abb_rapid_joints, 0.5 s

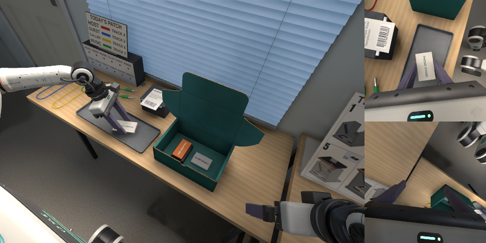R joints 42 69 -14 122 86 -104 15, 417 -336 159, 31 14 -94, -43 90 0, 128. L joints 85 60 -91 100 -84 68 -29, 496 241 24, 13 -31 -94, -92 -40 0, 54. Torso joints 204. Base. Camera 180 -182 634, 58 29 -76, 50 -86 4
T_ROB_R: MoveAbsJ [42.1,69.5,-13.9,122.2,86.3,-104.2,15.2], vmax, fine, tool0;
T_ROB_R: g_MoveTo 128.0;
T_ROB_L: MoveAbsJ [84.8,60.2,-90.6,100.2,-83.9,67.8,-28.5], vmax, fine, tool0;
T_ROB_L: g_MoveTo 54.4;
Set_torso [204.0];
Set_base [0.0,0.0,0.0];

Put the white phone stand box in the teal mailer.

T_ROB_L: MoveAbsJ [92.4,54.6,-88.3,105.3,-85.7,72.9,-5.1], vmax, fine, tool0;
T_ROB_L: g_MoveTo 52.1;
Set_base [-0.1,0.1,0.0];
